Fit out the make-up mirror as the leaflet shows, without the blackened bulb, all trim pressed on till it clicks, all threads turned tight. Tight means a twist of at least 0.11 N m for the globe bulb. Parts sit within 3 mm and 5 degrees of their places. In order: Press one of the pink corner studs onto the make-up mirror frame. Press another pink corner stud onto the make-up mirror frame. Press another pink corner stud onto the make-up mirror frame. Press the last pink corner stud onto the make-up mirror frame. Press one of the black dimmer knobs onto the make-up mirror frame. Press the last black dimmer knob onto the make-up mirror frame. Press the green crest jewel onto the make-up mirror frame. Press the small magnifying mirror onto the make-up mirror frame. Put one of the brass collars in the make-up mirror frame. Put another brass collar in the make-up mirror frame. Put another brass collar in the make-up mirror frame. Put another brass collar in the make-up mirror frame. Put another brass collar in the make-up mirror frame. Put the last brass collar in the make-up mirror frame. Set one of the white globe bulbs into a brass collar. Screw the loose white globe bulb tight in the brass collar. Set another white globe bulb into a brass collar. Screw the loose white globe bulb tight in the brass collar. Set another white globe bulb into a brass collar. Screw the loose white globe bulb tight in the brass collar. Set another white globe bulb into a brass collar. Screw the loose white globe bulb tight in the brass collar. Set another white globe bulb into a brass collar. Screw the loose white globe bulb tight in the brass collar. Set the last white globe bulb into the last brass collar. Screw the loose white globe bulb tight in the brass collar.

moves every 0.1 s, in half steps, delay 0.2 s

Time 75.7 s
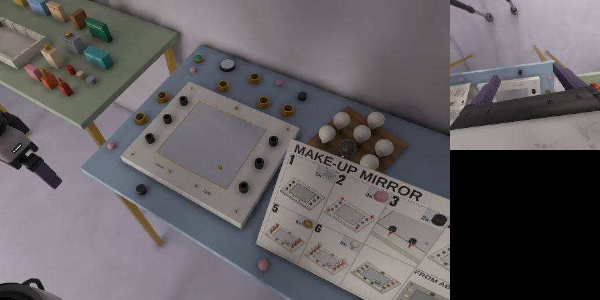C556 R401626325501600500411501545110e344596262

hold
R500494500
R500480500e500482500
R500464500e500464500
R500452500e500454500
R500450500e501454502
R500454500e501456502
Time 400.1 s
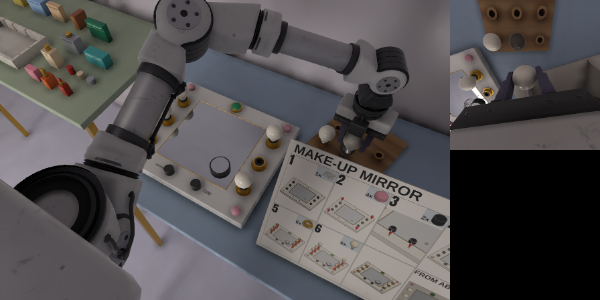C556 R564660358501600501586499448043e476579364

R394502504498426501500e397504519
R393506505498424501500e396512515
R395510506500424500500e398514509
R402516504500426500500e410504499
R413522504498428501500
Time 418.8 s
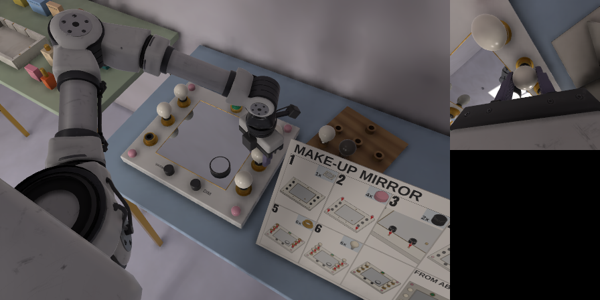C556 R513679362501600499542499409043e428590372

R500500500500608500500
R500500500500570500500
R500500500500530500500
hold
hold
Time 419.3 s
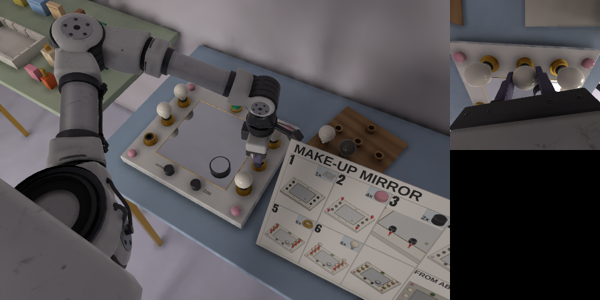C556 R513679362500600499471499404043e428592373

R500500500500498500510
R500500500500496500500
R500500500500486500500
R500500500500470500500
R500500500500448500500
R502500499502428499500
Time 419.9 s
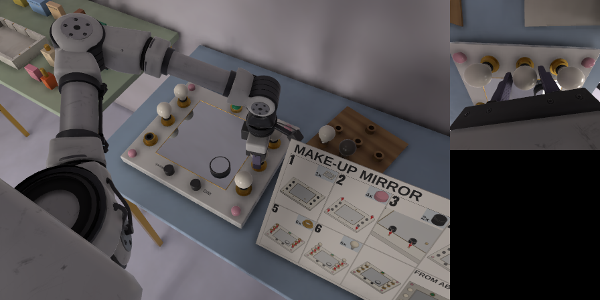C556 R513679362500600499477499403053e428591373

R502500499502408499500e500498500
R500500500500394500500
R498500501499386498500
R500500500499386498500
R500500500500386500500
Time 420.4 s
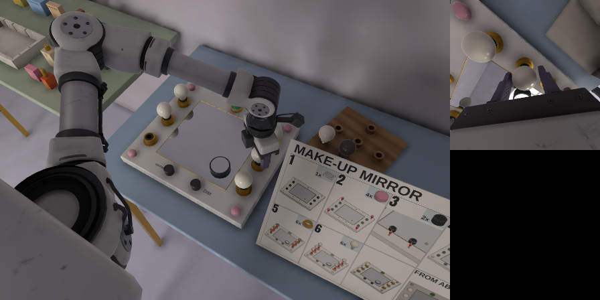C556 R513679362500600500552500415053e428590372

R500500500500386500500
R500500500500386500500
R500500500499386498500
R500500500499388498500
R500500500500398500500
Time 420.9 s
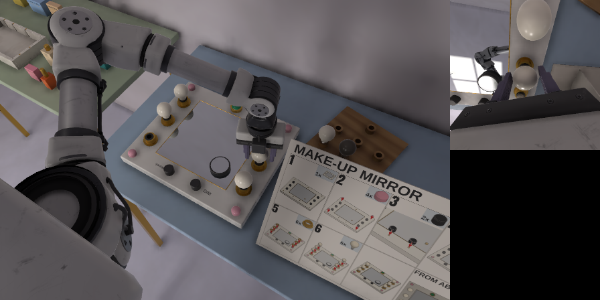C556 R513679362500600500600500502053e429587372

R500500500500436500500
R500500500500476500500
R500500500500496500500
R500500500
R500500500500500500487
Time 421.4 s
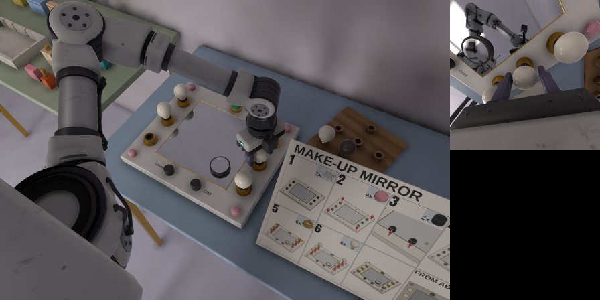C556 R513679362500600501581499558053e430585371

R500500500500502500500
R500500500500504500500
R500500500500516500500
R500500500500530500500
R500500500500552500500
R500500500500572500500
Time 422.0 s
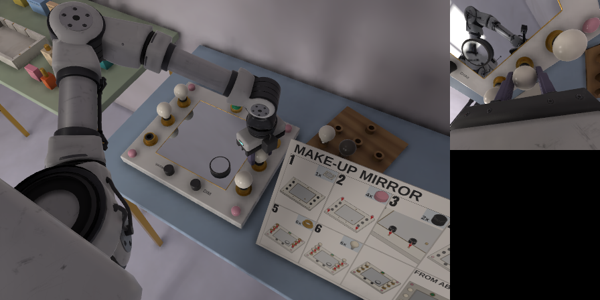C556 R513679362500600501586499551044e430586371

R500500500501592502496
R500500500501606502500
R500500500500612500500
R500500500500614500500
R500500500501614502500
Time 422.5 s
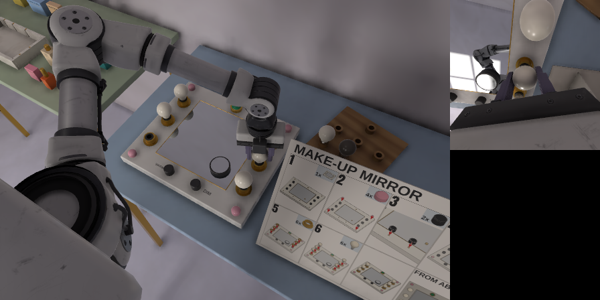C556 R513679362501600500594499467043e429588372

R500500500501614502500
R500500500501614502500
R500500500501614502500
R500500500501606502500
R500500500501594502500
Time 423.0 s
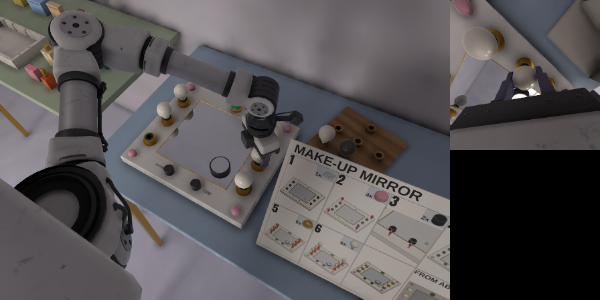C556 R513679362501600499519499402043e428591372

R500500500502558499500
R502500499502522499500
hold
hold
R500500500500498500510
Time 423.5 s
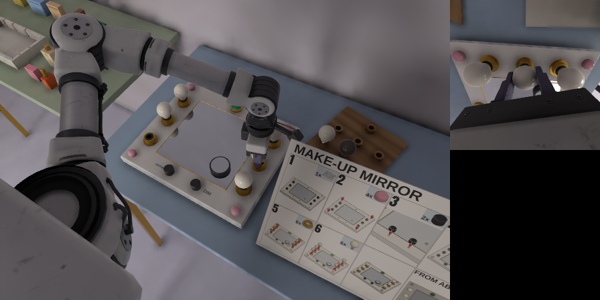C556 R513679362500600499474499403043e428592373

R500500500500496500500
R502500499502484499500
R502500499502470499500
R500500500500448500500
R498500501500428500500e500502500
R500500500500406500500
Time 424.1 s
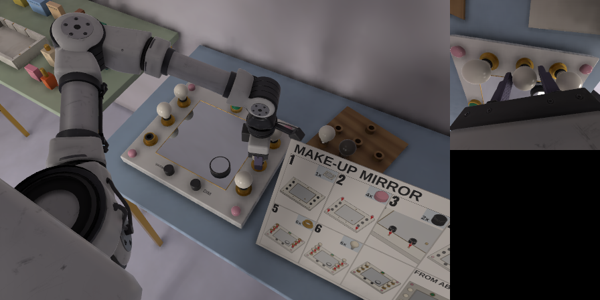C556 R513679362500600500490500401053e428591372

R500500500499394498500
R500500500499388498500
R498500501500386500500
R500500500500386500500
R500500500500386500500
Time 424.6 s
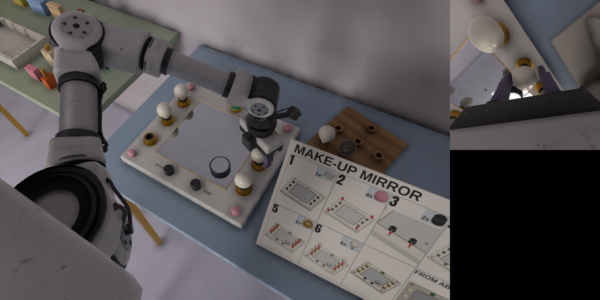C556 R513679362501600500572499431053e428590372

R500500500500386500500
R500500500500386500500
R500500500499386498500
R500500500499394498500
R500500500500432500500
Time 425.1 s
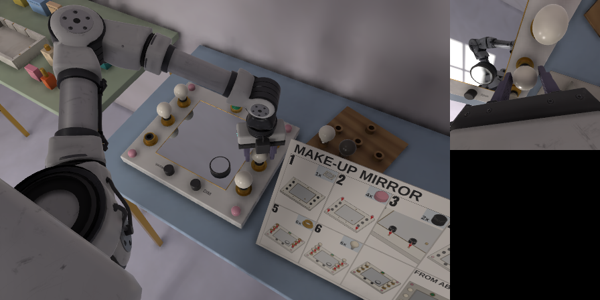C556 R513679362500600501596500527053e430587372

hold
hold
R500500500500500500500
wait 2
R500500500500502500487
R498500501500504500500
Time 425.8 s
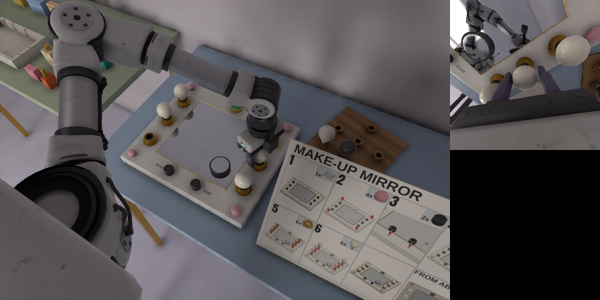C556 R513679362500600501577500563053e430586372

R498500501500516500500
R500500500500530500500
R500500500500552500500
R499500498500572500500
R499500498500592500500
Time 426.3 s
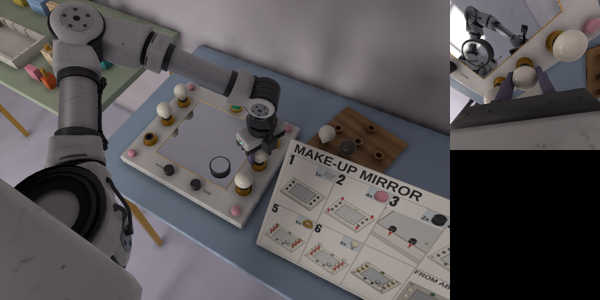C556 R513679362500600501590499544043e430586372

R499500498501606502496
R499500498501612502500
R499500498501614502500
R499500498501614502500
R499500498501614502500
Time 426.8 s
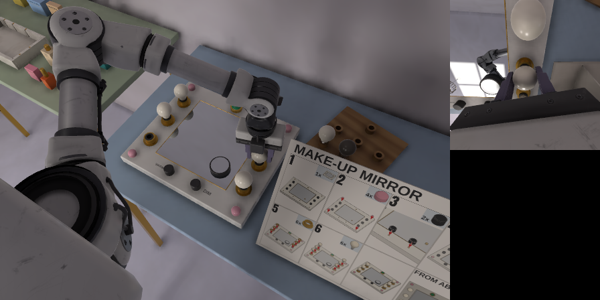C556 R513679362501600500593499463043e429588372

R499500498499614503500
R499500498501616502500
R499500498501616502500
R497500499501606502500
R497500499501570502500
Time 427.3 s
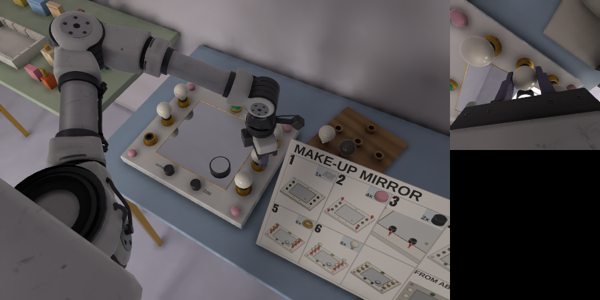C556 R513679362501600499514499401043e428591372

R499500498500530500500
hold
hold
R499500498500498500510
R499500498500494500500
R499500498500484500500
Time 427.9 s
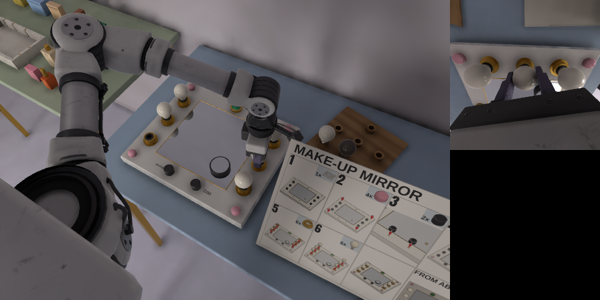C556 R513679362500600499472499404043e428592373

R499500498500470500500e500502500
R501500502502448499500
R501500502500426500500
R500500500500406500500
R500500500500394500500
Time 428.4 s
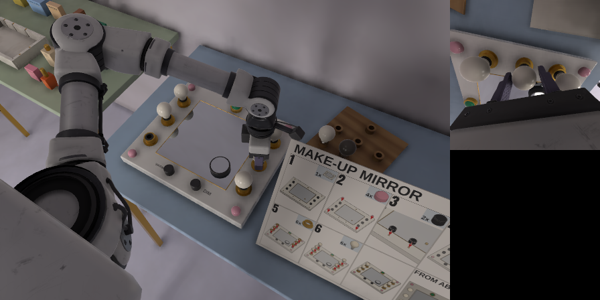C556 R513679362501600500501500400053e428591373

R500500500500388500500
R498500501500386500500
R500500500499386498500e502498499
R500500500499386498500
R500500500500386500500
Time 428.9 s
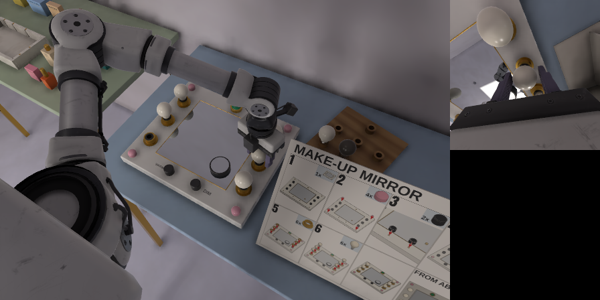C556 R513679362500600500578500437053e429589372

R500500500500386500500
R500500500500388500500
R500500500500396500500
R500500500500434500500
hold
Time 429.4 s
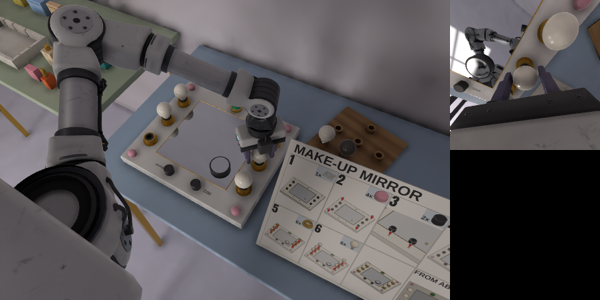C556 R513679362500600500590500543053e430586372

hold
hold
R500500500500500500487
R500500500500504500500
R500500500500516500500
R500500500500530500500
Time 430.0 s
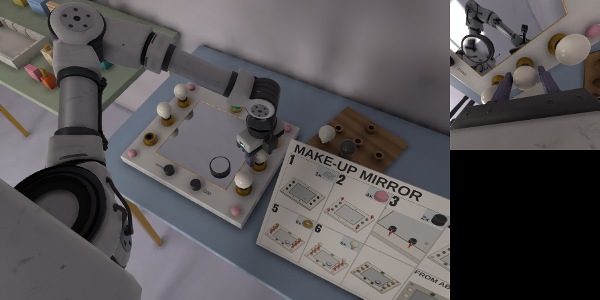C556 R513679362500600500580500560053e430586372

R500500500500552500500
R500500500500572500500
R500500500500592500500
R500500500500606500496
R500500500501612502500
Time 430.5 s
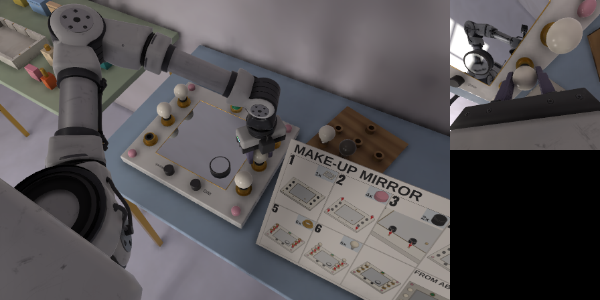C556 R513679362501600500598499519044e429588372

R500500500501614502500
R500500500500614500500
R500500500501614502500
R500500500501614502500
R500500500500614500500
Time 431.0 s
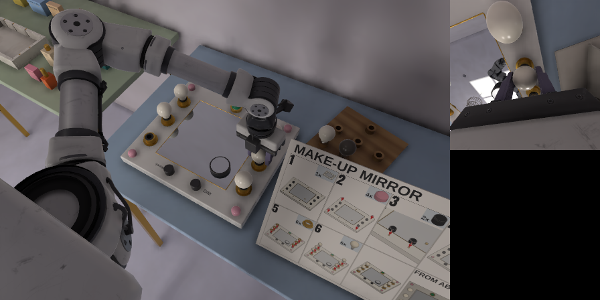C556 R513680362501600499567499426044e428590372

R500500500500616500500
R500500500501608502500
R500500500500570500500
R500500500502530499500
hold
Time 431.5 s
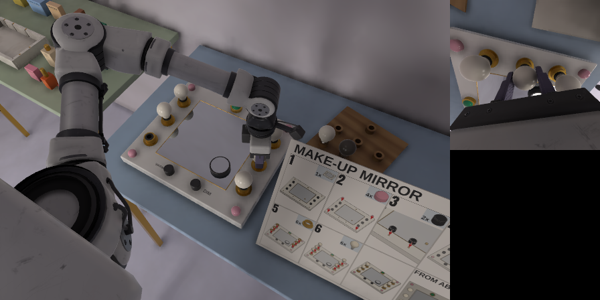C556 R513680362500600499475499403044e428592373

hold
R500500500500498500510
R500500500500496500500
R500500500500484500500
R500500500500470500500
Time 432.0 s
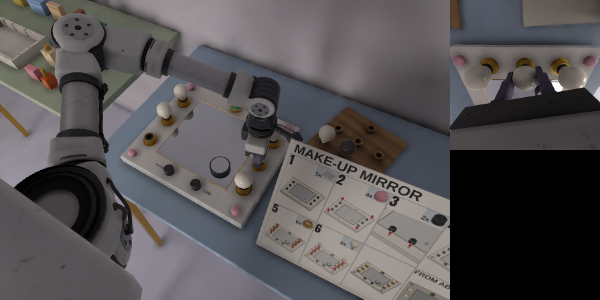C556 R513680362500600499469499405044e428592373

R500500500500448500500
R500500500500428500500e500500500
R500500500500408500500
R500500500502394499500
R500500500502388499500
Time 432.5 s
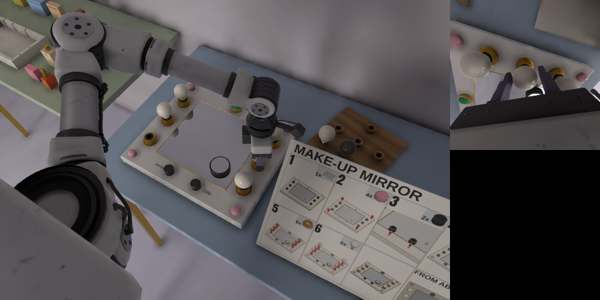C556 R513680362500600499514499401054e428591373

R500500500500386500500
R500500500499386498500
R500500500499386498500
R500500500500386500500
R500500500500386500500
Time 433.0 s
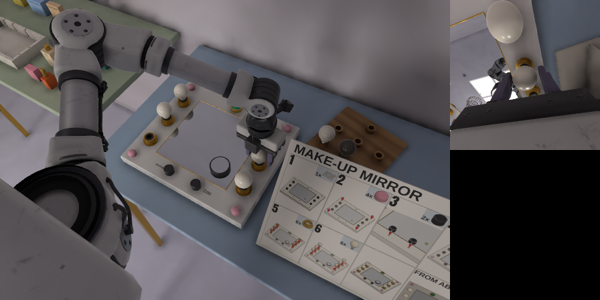C556 R513680362501600500592499460054e429589372

R500500500500390500500
R500500500500404500500e500496500
R500500500500440500500
hold
hold
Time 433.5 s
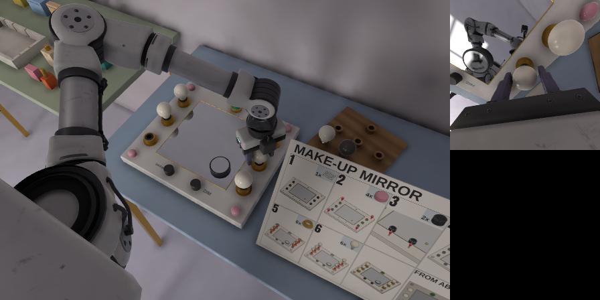C556 R513680362500600501589499546054e430587372

hold
R500500500500500500487
R500500500500504500500
R500500500500516500500
R500500500500530500500
R500500500500552500500
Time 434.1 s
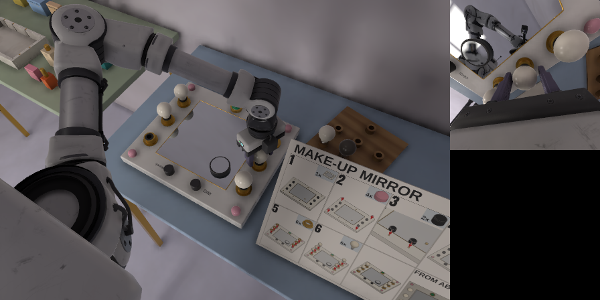C556 R513680362500600501584500554053e430587372

R500500500500572500500
R500500500500592500496
R500500500500606500500
R500500500500612500500
R500500500501614502500
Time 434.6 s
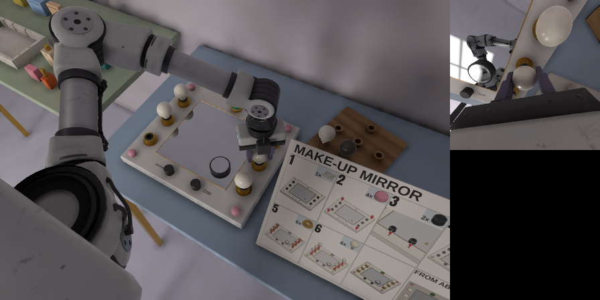C556 R513680362501600500600499493043e429589372

R500500500501614502500
R500500500501610502500
R500500500501588502500
R500500500501562502500
R500500500500534500500
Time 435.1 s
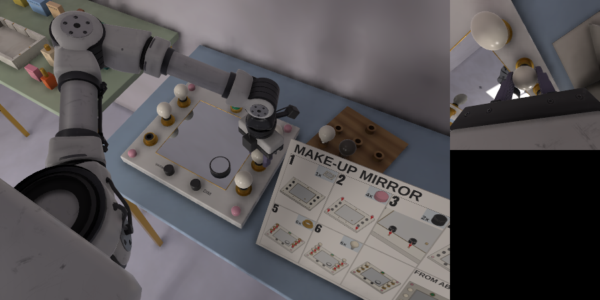C556 R513680362501600500548499412044e428591373

hold
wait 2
R500500500500502500518
hold
hold
R500500500500500500500
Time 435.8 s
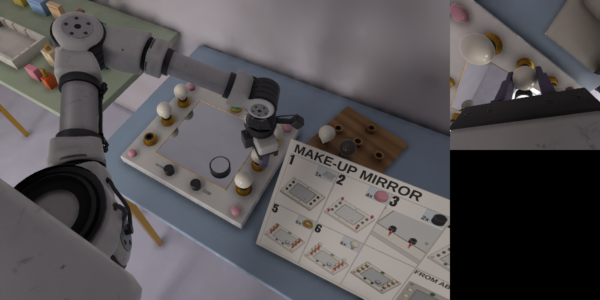C556 R513680362501600500529499404043e428591373

hold
hold
R500494500
R500484500
R500466500500504500500
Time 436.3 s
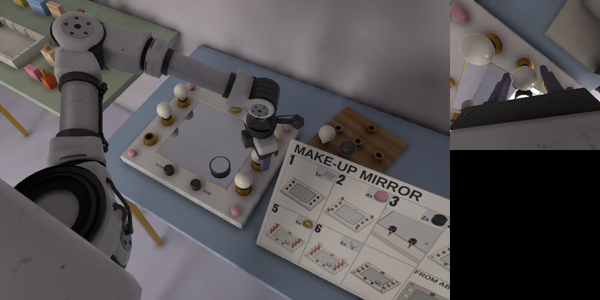C556 R513679362501600500529499404061e428591372

R502448499500510500500
R516440507500516500500
R541442517500518500500
R568456526500518500500
R583476531498518501500
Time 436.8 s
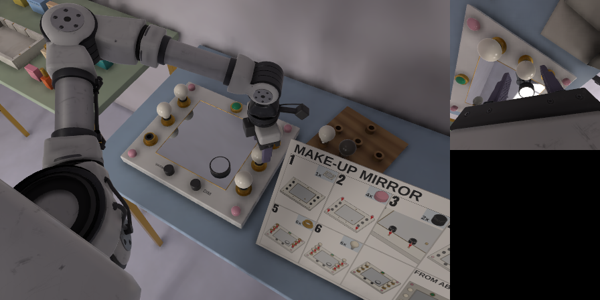C556 R515668363501600500521500402061e427586371

R589492534500518500500
R591500537500516500500
R591506537500516500500
R590516536502518499500
R585524535502518499500
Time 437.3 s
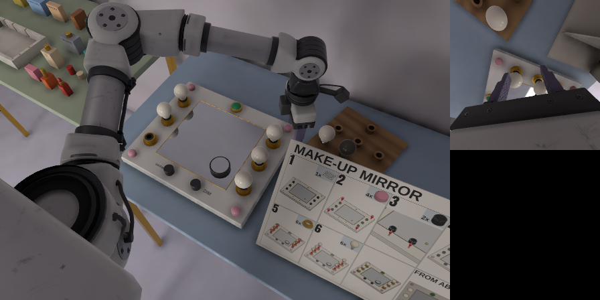C556 R537664372500600499506499400061e446588373

R579528533502516499500
R566528527502516499500
R550526521502514499500
R533520515502510499500
R521514511502506499500
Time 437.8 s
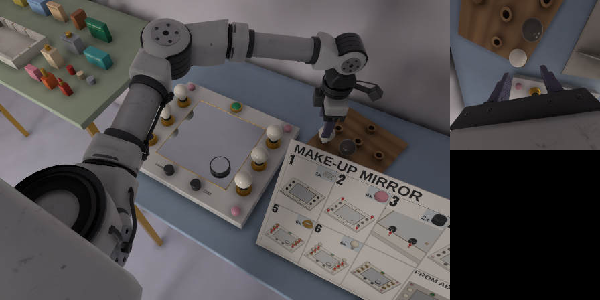C556 R557670380500600499490499400061e468596372

R511508507
hold
hold
hold
hold
hold
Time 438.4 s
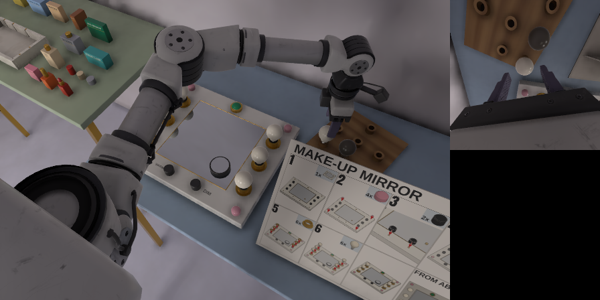C556 R561673382500600500486500401061e473599371

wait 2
R499510498
R497524499
R497540502
R498550501
R500548500
R500538500
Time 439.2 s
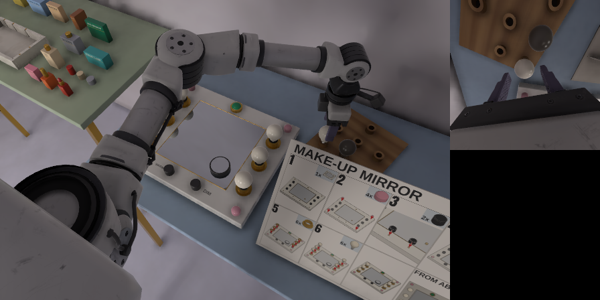C556 R561680382500600499486499401061e473603371

R500526500
R500516500
hold
hold
hold
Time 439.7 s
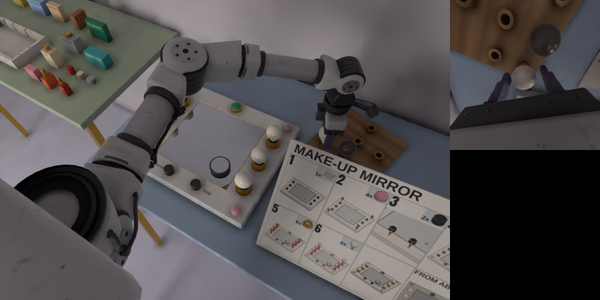C556 R561687382500600500486500401061e474606371

R500500500500500500479
hold
hold
hold
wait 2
R500494500
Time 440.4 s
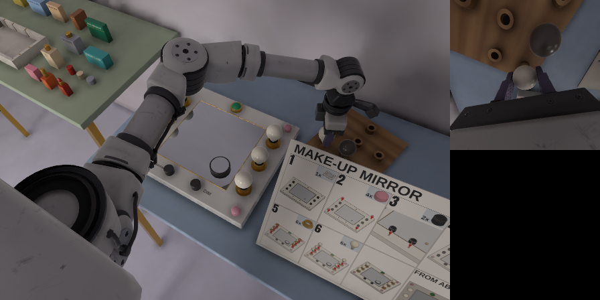C556 R561687382500600500486500401044e474606371

R500482500500500500496
R500462500500486500500
R500442500500460500500
R496422500499440498500
R488408500499434498500
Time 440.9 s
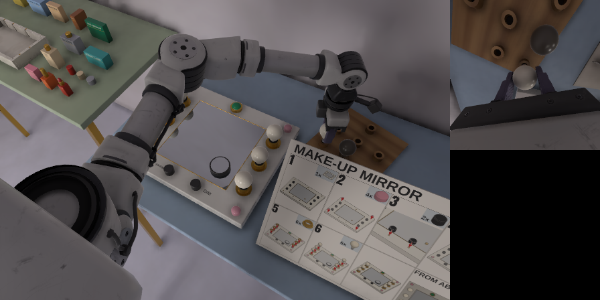C556 R561681382500600500494500400043e474604371

R465412500498434501500
R434428503498434501500
R412446505500434500500
R402454504500434500500
R396466503498434501500
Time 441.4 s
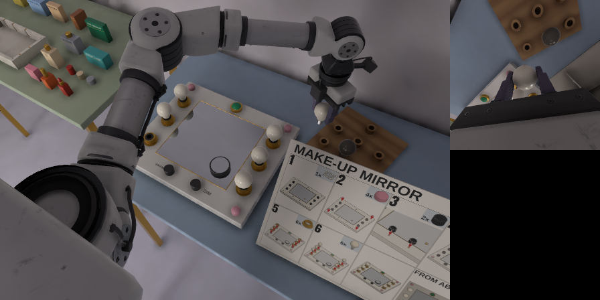C556 R549659383501600500557500418043e459587372

R393480505498434501500
R390490505498434501500e395490494
R390494505498434501500e394506493
R391498506498434501500e397506486
R391500506498434501500e396512480
